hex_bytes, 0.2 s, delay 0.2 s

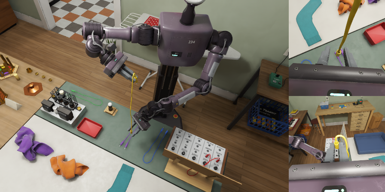R -3 639 566, 82 42 -39, -42 0 -91, 10. L -6 1091 531, -58 71 -40, -57 0 82, 34. Base. Camera 1277, 5 80 59, 100 -7 0

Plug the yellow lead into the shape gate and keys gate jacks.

800800800800800800FF0800800800800800800FEC800800800
